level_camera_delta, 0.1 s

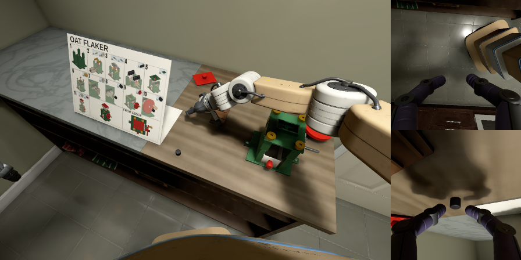R -4 542 509, -39 77 52, -80 0 -60, 28, tips 0 -23 146, 0 22 147. L -362 317 136, 0 100 0, 95 0 -30, 30, tips 0 24 146, 0 -23 146. Base. Camera 572, 0 80 59, 100 0 0

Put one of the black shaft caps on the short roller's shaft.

R493514509500500500501t500500500i500500500 L500500500500500500499t500500500i500500500
